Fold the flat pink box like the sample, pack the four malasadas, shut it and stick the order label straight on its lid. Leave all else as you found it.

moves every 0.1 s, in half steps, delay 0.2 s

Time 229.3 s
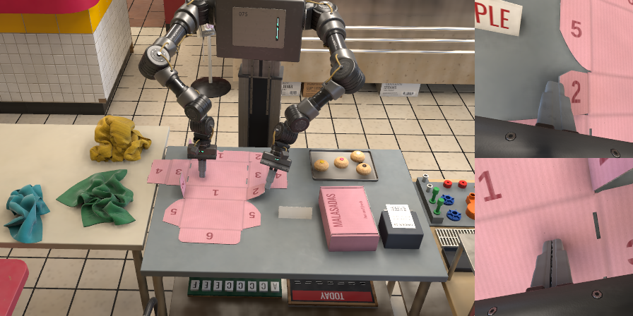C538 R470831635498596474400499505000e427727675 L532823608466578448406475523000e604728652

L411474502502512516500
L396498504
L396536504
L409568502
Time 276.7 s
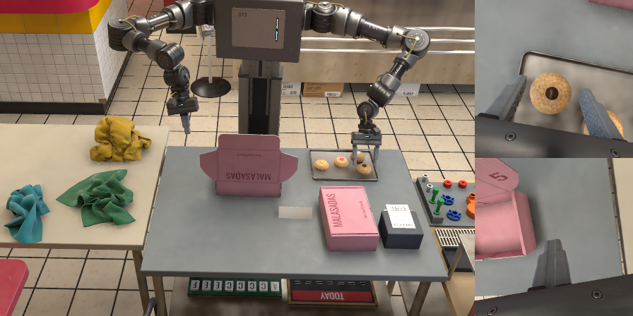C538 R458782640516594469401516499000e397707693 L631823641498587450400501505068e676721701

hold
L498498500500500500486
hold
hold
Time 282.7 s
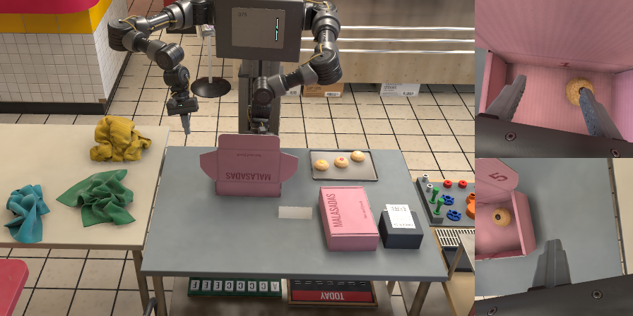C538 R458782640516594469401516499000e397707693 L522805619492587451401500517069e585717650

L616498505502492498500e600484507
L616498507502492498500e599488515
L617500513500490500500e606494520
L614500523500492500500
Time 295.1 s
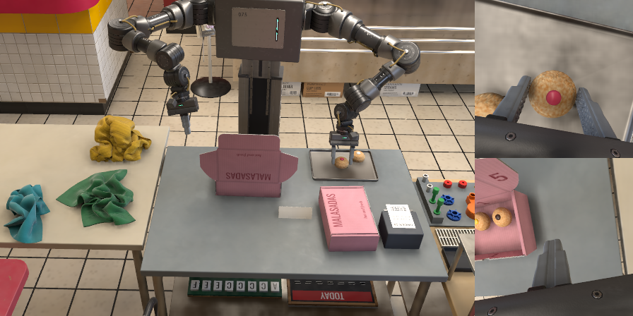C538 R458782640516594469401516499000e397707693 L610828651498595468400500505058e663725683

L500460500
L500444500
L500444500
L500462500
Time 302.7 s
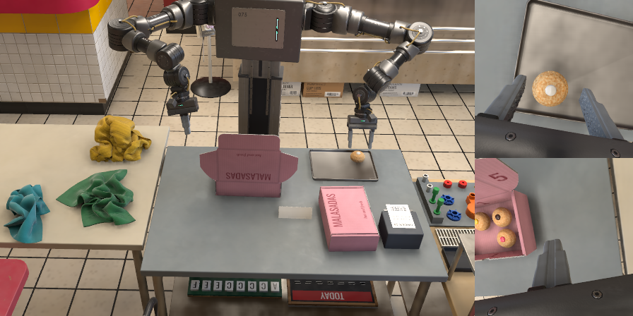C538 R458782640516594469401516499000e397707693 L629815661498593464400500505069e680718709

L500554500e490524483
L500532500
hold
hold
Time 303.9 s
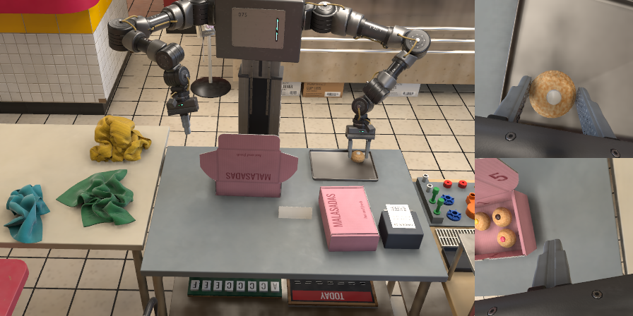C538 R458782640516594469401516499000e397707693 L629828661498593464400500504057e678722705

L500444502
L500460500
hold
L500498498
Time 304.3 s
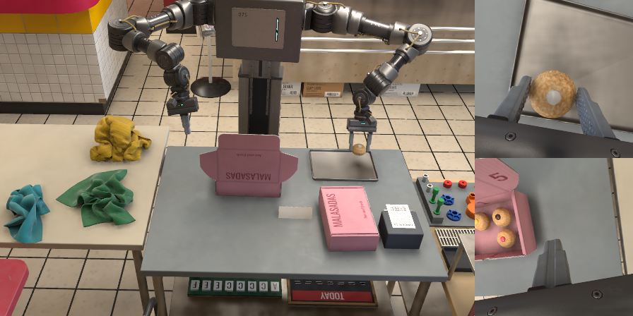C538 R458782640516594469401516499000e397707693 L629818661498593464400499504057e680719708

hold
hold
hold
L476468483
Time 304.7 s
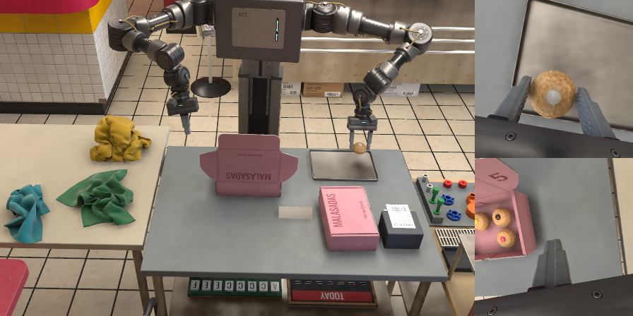C538 R458782640516594469401516499000e397707693 L629817661498593464400500504057e680718709

L451440466
L427430449
L416440442e437468389
L407458434
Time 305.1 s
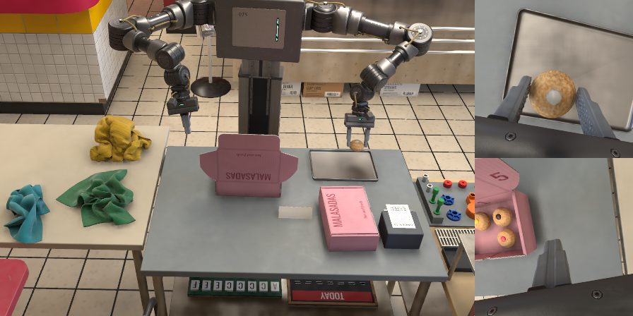C538 R458782640516594469401516499000e397707693 L623809657498593464400499504057e678717704

L404476432
L404492432
L402496432
L400500430
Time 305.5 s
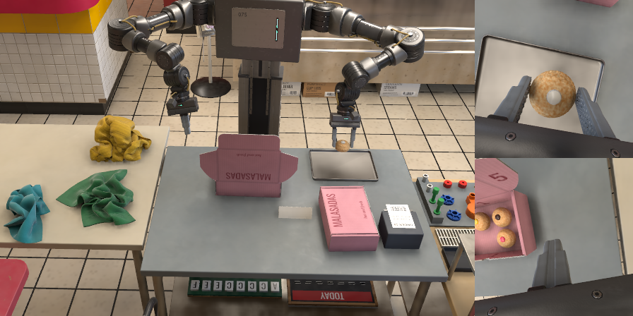C538 R458782640516594469401516499000e397707693 L605802644498593464400500504057e664712682

L398500433500502500500e397494423
L395500441e394494433
L391498450e391496438
L387498466e388500448
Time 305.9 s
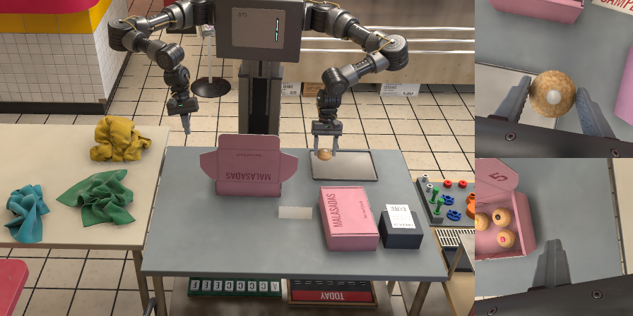C538 R458783640516594469401516499000e397707693 L585802631498594465400500505057e644711665

L383500481
L381500500
L381502516
L382500526
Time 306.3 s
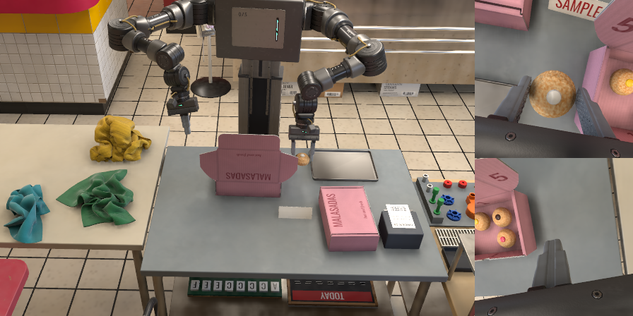C538 R458782640516594469401516499000e397707693 L563802624498593465400500505057e622711654

L383502530
L389510531e378494492
L399524529e383496501
L426552520e410520506
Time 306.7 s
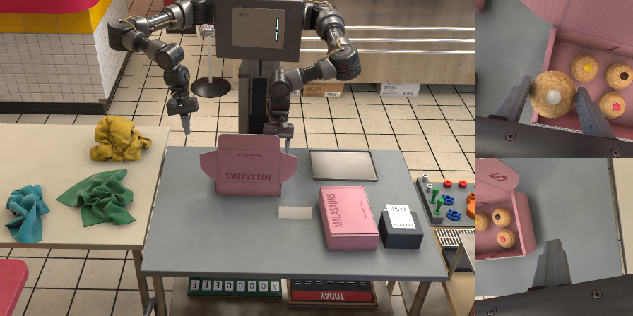C538 R458782640516594469401516499000e397707693 L539803629498593465400500505057e598713649

L455580512e448556507
L482596504e477580509
L496588501
L502570502
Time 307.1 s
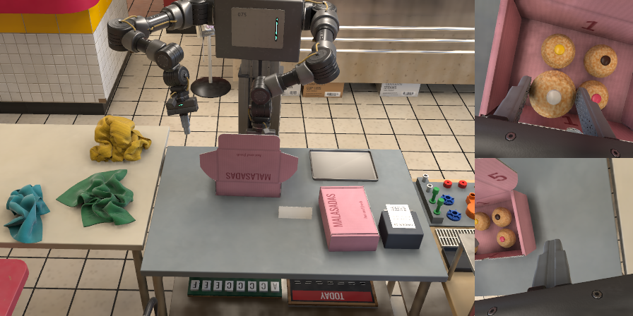C538 R458782640516594469401517499000e397707693 L526815633498593464400500505057e580717650

L502546502
L500522502
L500508500500500500512
hold
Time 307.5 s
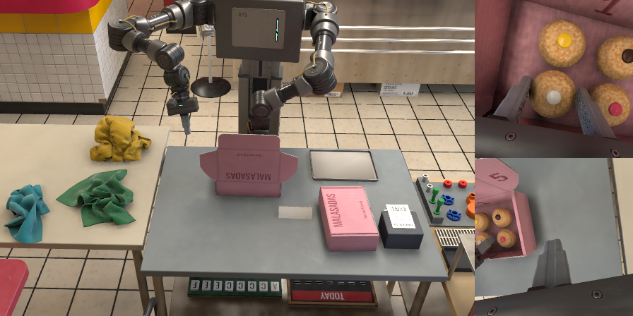C538 R458782640516594469401516499000e397707693 L526827633498593464400500505057e578728652

hold
hold
R502496500 L502492500
R516474496502500502500 L502460500
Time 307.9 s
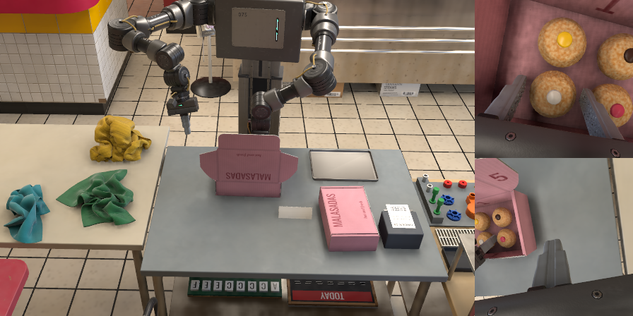C538 R458782640516594469401516499000e397707693 L526828633498593465400500505069e578729652

R531450490505502505500e537450471 L502426500
R545430486505502507500e552418465 L504404499
R547426486505502507500e564412465 L516406500
R550426483505502507500e567410471 L542422495
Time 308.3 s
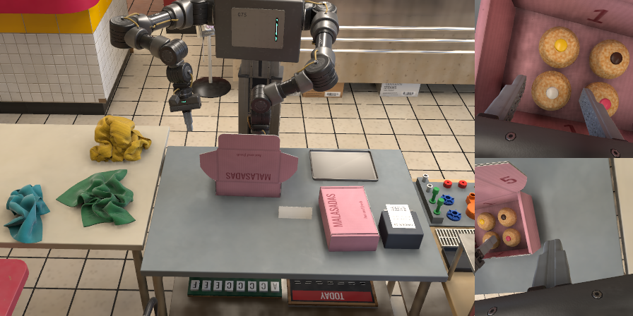C538 R462776639514595471401515500000e400703690 L526818633498593464400500505069e579724651

R549432477505502509500e577408474 L567444489
R554438469505502509500e589412474 L590464482
R562446462505502507500 L604476480
R565458457505502505500e593458472 L610482479
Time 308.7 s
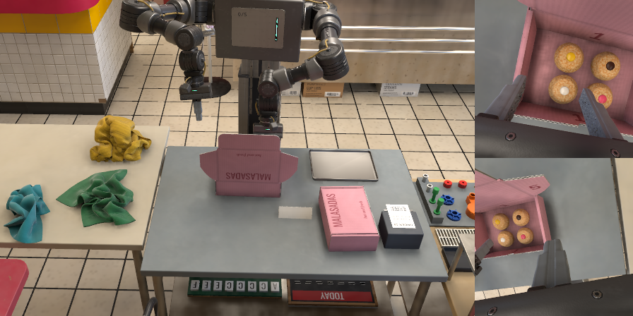C538 R471762635508596474400509502000e413685684 L535804631498593464400500505069e588713649

R564468451505502505500e600460475 L608480480
R563476445503502506500e604470474 L604478474500500502500
R563482441503502506500e604488474 L599474469499502504500
R565488441503502504500e606500476 L592472460498506514500
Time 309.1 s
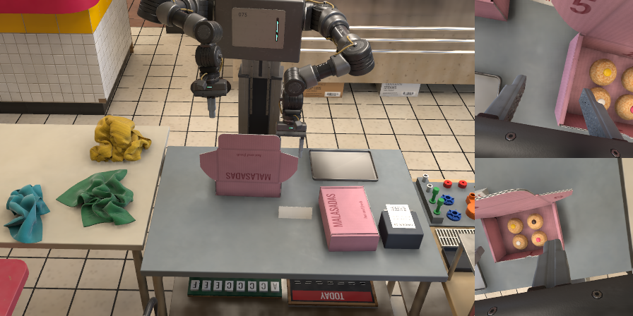C538 R484755626504597477400505504000e432674679 L556800627498593464400500505069e609708651

R565492441503502504500 L583470453495510527500
R561494442501500504500 L576466446495514535500
R555498446501500504500 L569464444495514535500
R543504456 L558464448494512529500
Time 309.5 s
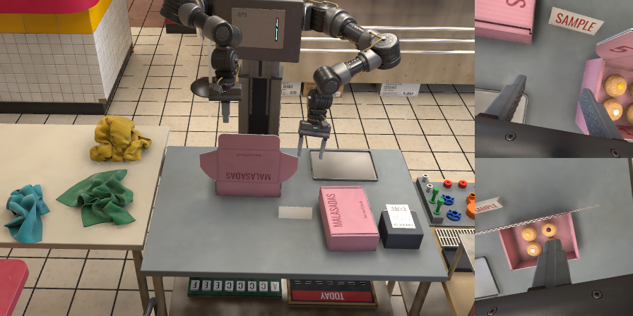C538 R496752614501598479400502505000e453673675 L574795619485592463401488510069e635707660

R528508466 L545470458495510523500
R512506480 L525482475498506514500
R503504492
hold
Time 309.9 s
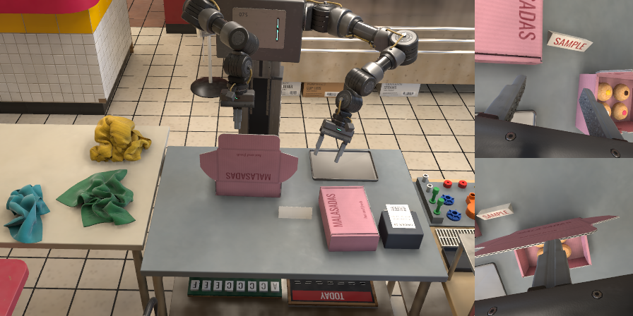C538 R505753606499598480400500505000e471677672 L585788610465586462406470518069e654709672

hold
hold
R499516504
R497530506500502500500
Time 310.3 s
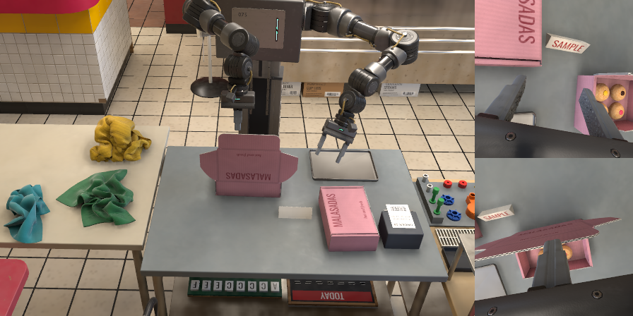C538 R505753605499598479400500505000e473678672 L585788609464585462407468519069e655710674

R497534506
R499524504
R502516514
R503510526
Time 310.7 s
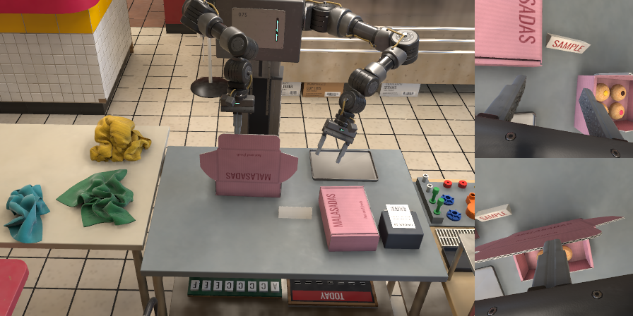C538 R504758606499598479400500506000e471680671 L585788609464585462407469519069e655710674

R502512532
R502514532
R502518530
R502520530
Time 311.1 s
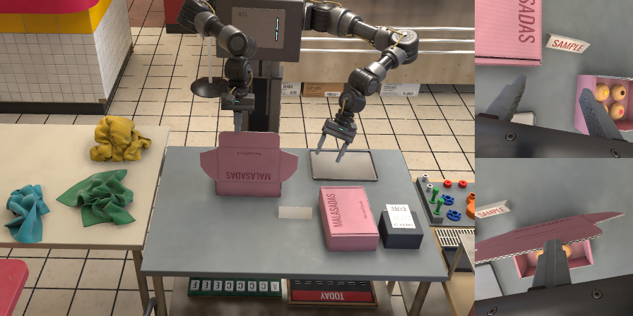C538 R505759611499598479400500506000e467680671 L585788609464585462407469519069e655710673

R502524530
R502530530
R502534534500500500500
R503538536498500500500
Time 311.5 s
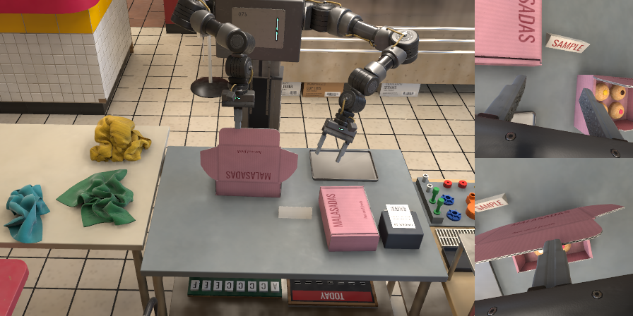C538 R505759616499598478400500506000e462678672 L585788610464585462407469519069e655710673

R503544540498498500500
R503552540496498501500
R503560538494500501500
R504566534490500501500
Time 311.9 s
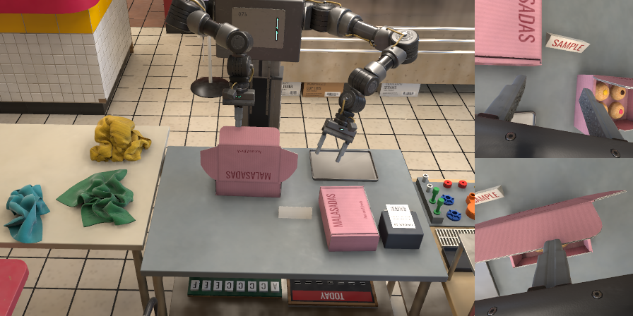C538 R505764625499597476400500506000e457679672 L585788610464585462407469519069e655710673

R503574524488500502500
R501578508488500500500
R501576490488500500500e506548487
R499560480490500501500 L498502498500500500460
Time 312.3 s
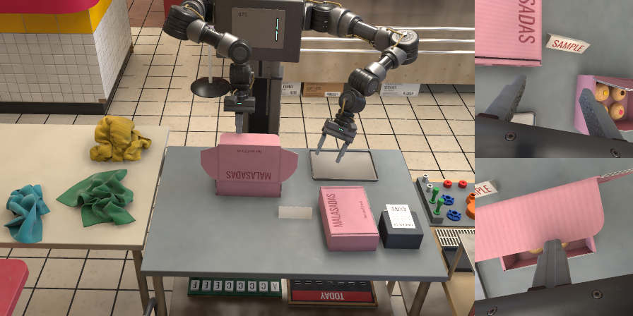C538 R506777631498595469400500506000e455685670 L585788609464585462407469519069e655710673

R500502488498500500500 L491502495500500500460
R500444502508498499500 L485502496500500500460
R500408502510498499500 L477498495500502500460
R496410497510500499500 L473498495500502500460
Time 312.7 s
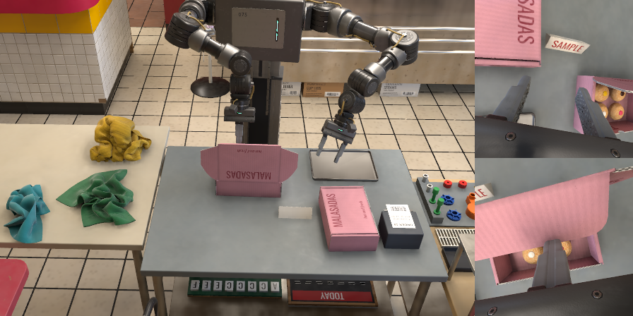C538 R506783628498594465400500506000e456692668 L584788609464585462407468519051e655710673

R487432490 L471498492500500500470
R472456488503498496500 L473502491e478494483
R440478486499496490500 L470502490
R409490484494494485500 L471500492498500498500
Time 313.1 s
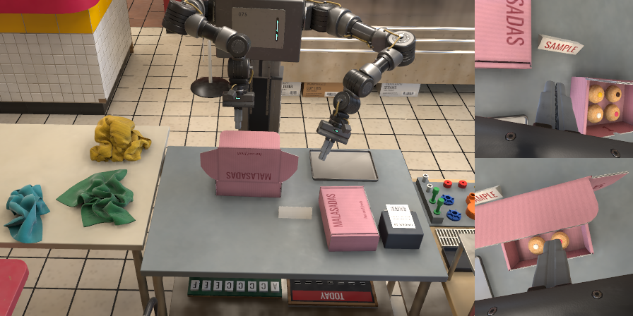C538 R505767628499595470400501506000e454681671 L579788607463585463407468519000e652710670

R388498480492494483500e364510536 L469498492
R384502479489492481500 L469498494
R390514474489492481500 L475498493500502500500
R399528465489492479500 L479500493
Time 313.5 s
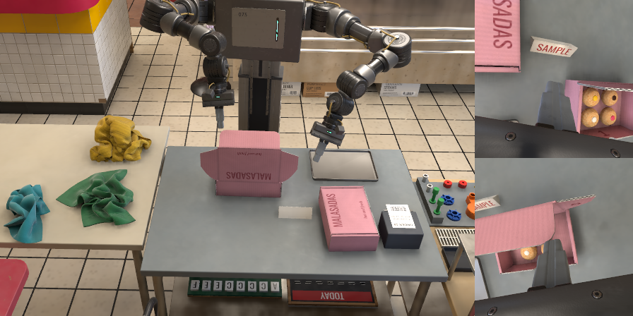C538 R487765624509594466401510502000e434681676 L573788606464585462407469519000e647709667

R413548453489492479500 L481502492
R429564449491492479500 L481502492
R449570452492494483500 L483500494
R471566461492496489500 L485500496
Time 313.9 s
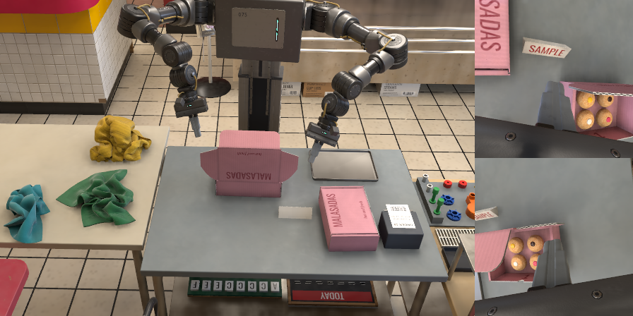C538 R468772617524589461403524495000e411690685 L569788604464585462407469520000e643709664

R495560474495498495500e503544492 L488500498
R506554485e511532489 L492500497
R509534491 L496500499
R504516497 L498500500
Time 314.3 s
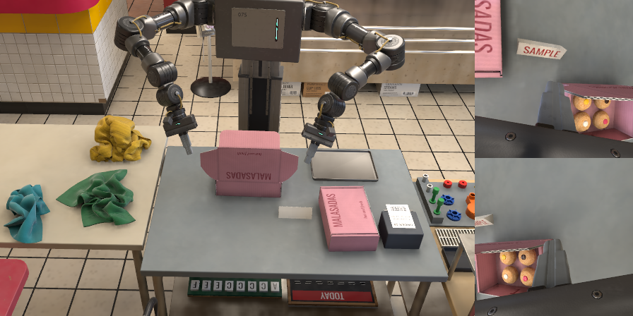C538 R463785610531585459405531491000e406703686 L566788603464585462407469520000e641710663

hold
hold
hold
R518498502500498498500 L487500506
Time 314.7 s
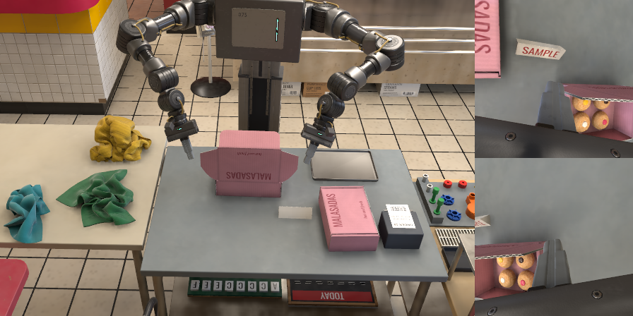C538 R464788609531585458405531491000e407705684 L566788603464585462407469520000e640710662

R533498502 L475498509500498500500
R536498501 L471498510
R527500503 L477500507
R517500510 L485500512
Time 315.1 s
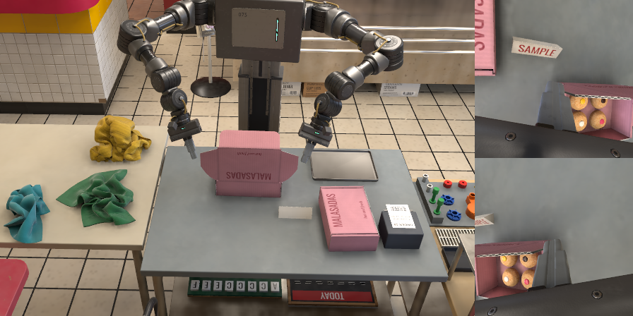C538 R467788609532585459406531490000e408706684 L562788604464585462407469519000e639710661

R515500518 L488502520
R518502526 L485502526
R520502528 L484502530501502504500
R525504535501496492500 L481504537501504508500e513506504
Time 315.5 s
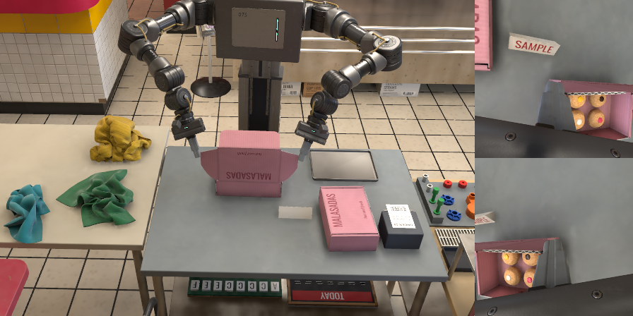C538 R470788612531585458405531491000e409705683 L561788607465585461406470519000e637710661

R530506542500492486500 L476506546502506514500e522512511
R543508549499490480500 L463508553501510520500e526520515
R553510548499488476500 L452510553501512524500
R567506534499488476500 L436508539501512524500
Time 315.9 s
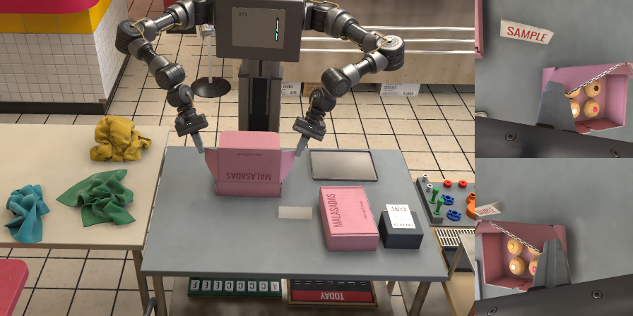C538 R474788619537583459407535488000e406706685 L558788615459583463409465521000e640710662

R575504514499490478500 L428504522503512522500
R574500492500492484500 L425500500502508516500
R560498482502494488500 L438498486502506512500
R515498492510500501500 L485498492508500499500
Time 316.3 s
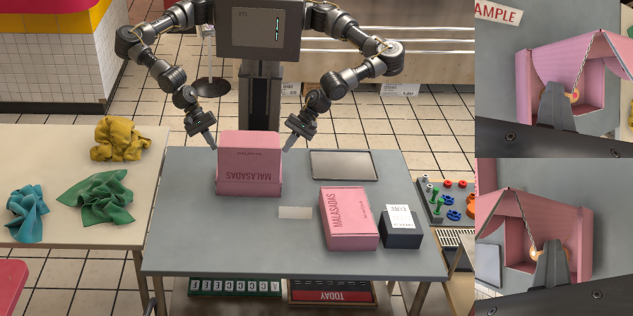C538 R486789624551576461414549482000e403712687 L546789621445577467417452527000e641716663

R467498506518506514500e511462492 L535500504518494485500e494490497
R439498512525508521500 L561498506525492477500e493450493
R436498506531506522500 L563500502529492474500
R441500496533506522500 L559498488529494474500
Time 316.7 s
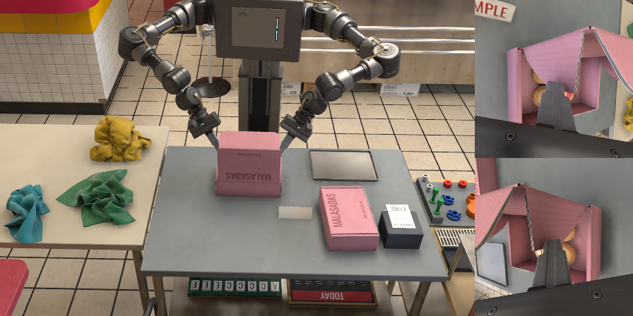C538 R487789624549581467413547487000e408711684 L545789620448581473415452522000e637716661

R444498485533504522500 L554498483531494474500
R457498483531504522500 L544498478529496476500
R471494482529502522500 L528496480527498476500
R485494482529502522500 L513494478527500476500
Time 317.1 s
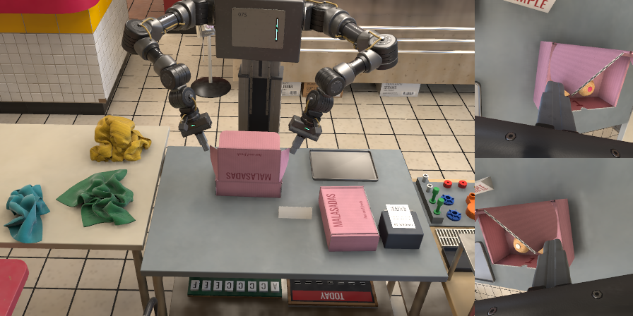C538 R476788622536592485407536499000e413703680 L556788618463592488407464510000e633707658

R493492479529500520500 L503492479525500477500
R498494484520500514500 L500494486518498484500
L499496494
hold
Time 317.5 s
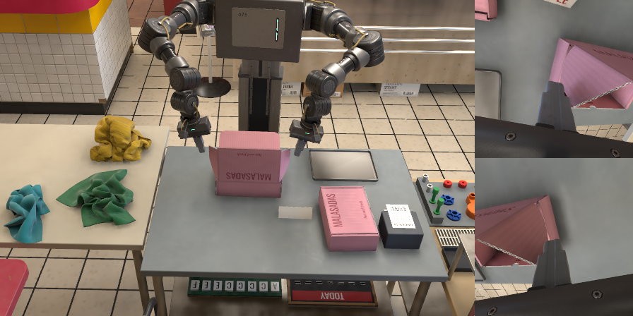C538 R473787619523597503403523505000e431699672 L558787614477597504403477505000e618702653

R501498504
hold
hold
L500502498
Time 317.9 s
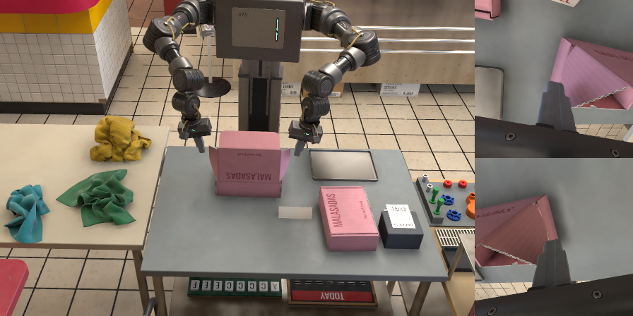C538 R473787618522598504402521506000e436698671 L558787614479598506402479504000e614701652

R500502498 L500502498
hold
hold
hold
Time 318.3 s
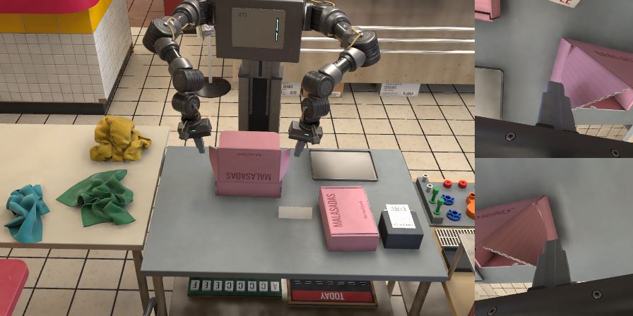C538 R473787618522598504402521506000e435698671 L558787613479598506402479504000e614701652

hold
R518502485500502502500 L484502486500502500500
R533502473 L467504476
R543504476 L457504481500502498500
R539504491 L461504495
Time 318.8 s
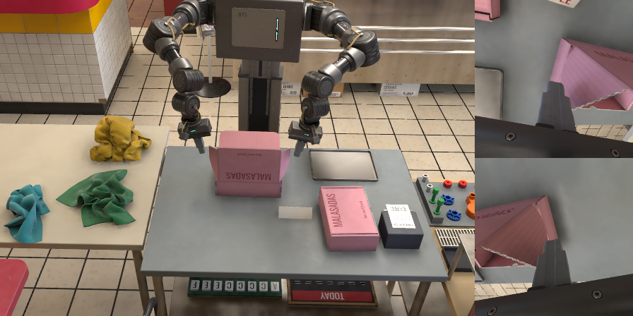C538 R474787617521598504402521506000e437699670 L557787613479598506402479504000e612701652

R543502504 L457500508
R546502510 L453502514
R534518516498500500500 L466518519
R518540518 L486540520
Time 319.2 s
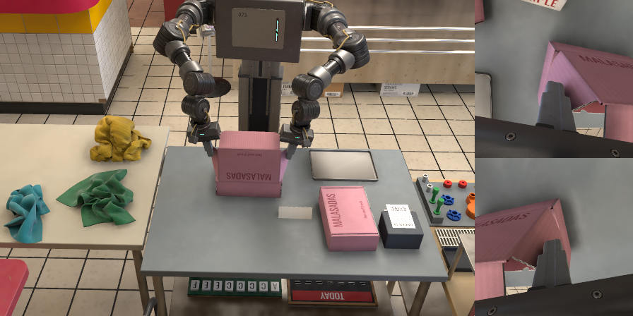C538 R481788614521598505402520507000e446700668 L550788610480598506402480505000e603702650

R505556524496500499500 L499556522496500503500
R503560526492500499500 L501560526492500501500
R501550536484500500500e439520514 L501550536484500502500
R502538546478500501500e436512519 L502538546478500501500
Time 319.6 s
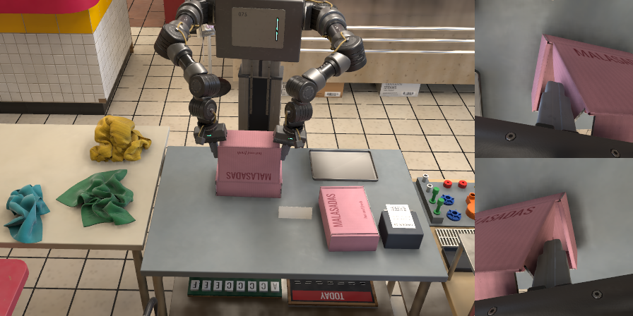C538 R486794618520598503402520507000e444704668 L545794615480598505402480505000e603706650

R503538552478500501500 L503538552476500501500e545520506
R502542548478500501500 L502544548478500501500
R501548540478500501500 L503548540478500501500
R500550534478500503500 L505550536478500499500
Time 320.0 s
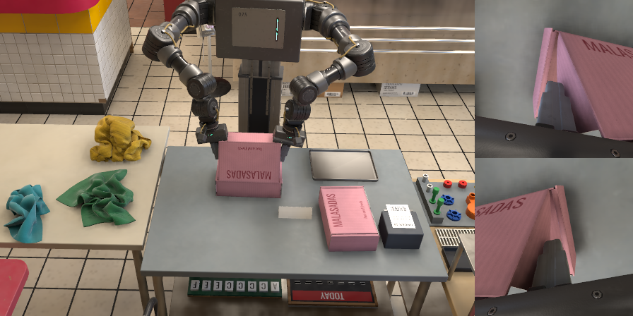C538 R487801627520597489402520504000e432706671 L546801623479597491402480508000e612711651

R493538525485502512500 L511540525485498490500
R484522514494504519500 L518524514492496483500
R479512509499506524500 L523514507497494476500
R478506505501506524500 L525512507499494474500
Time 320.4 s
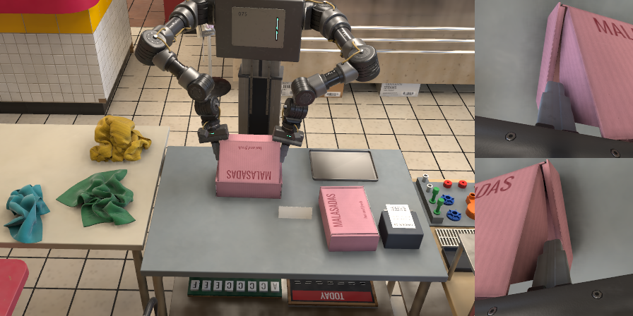C538 R487809634517595475402518501000e426711673 L547809631480595477402482511000e615716652

R484480482502504512500 L522518511499494478500
R490450457502500498500 L516526516500496486500
R494432436504496481500 L510522513501498492500
R501430431505494473500
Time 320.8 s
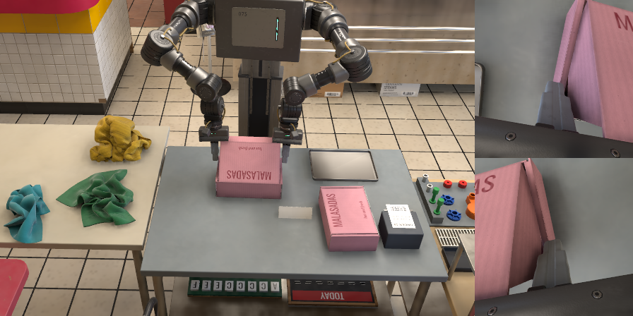C538 R483809634504597474400505504000e432709671 L550811632495596474400497507000e607715651

R518446441504494471500 L502504500500498498500
R547464460505494473500
R584486477503494475500
R609498486503496477500
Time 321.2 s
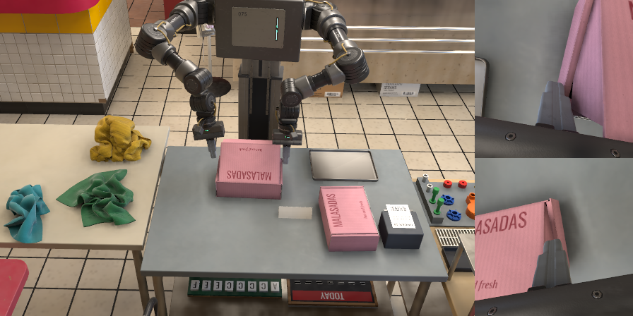C538 R484796622519595477402520502000e427704673 L551813634498597474400500506000e606716650

R610506494503496479500
R594506496502496482500 L504496499
R567510503502496486500e529518492 L504472499
R546516510501498492500 L504446503500502500500
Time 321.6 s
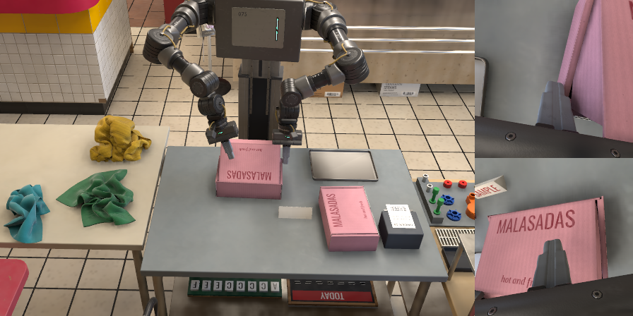C538 R502795618534592480406535499000e435709670 L551814634498596474400500506000e605716650

R525524519499500496500 L504438512495506507500
R513528524 L505446522488510516500
R505524520 L506454527483512524500
L506458531482514529500e586490523
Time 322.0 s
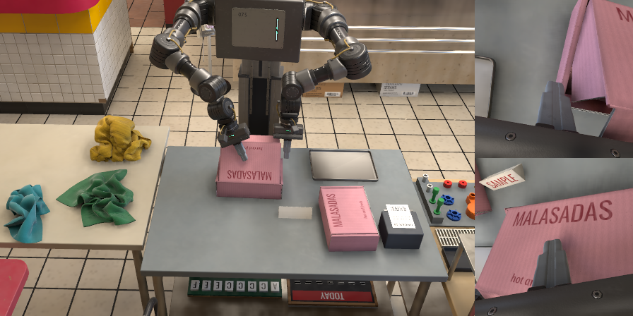C538 R513798620541589482409541498000e439712669 L552805635496596473400498507000e608711651

L507460535480516529500e590502528
L505460538480516529500
L499462536480516529500
L488466534480516529500
